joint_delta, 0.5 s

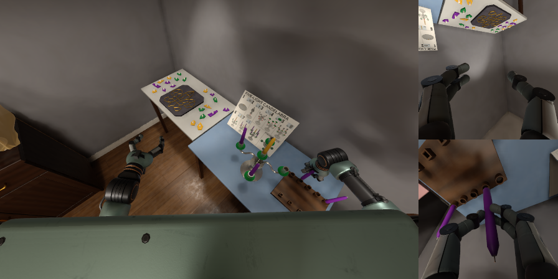R joints -17 50 95 31 -73 -4, 360 -554 961, 8 -29 -95, 97 24 1, 6, tips 0 -12 144, 12 11 146, -12 11 146. L joints -36 12 136 0 -24 -90, 451 242 1176, 96 -8 -25, 13 98 17, 68, tips 0 43 146, 12 -41 147, -12 -42 147. Torso joints 935. Base. Camera 121 -3 1683, 54 -1 -84, -2 -100 0

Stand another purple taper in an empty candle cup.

R486645753610356572494t500521489i500483492m500483492 L500501500499499501501t500500500i500500500m500500500 B500500500
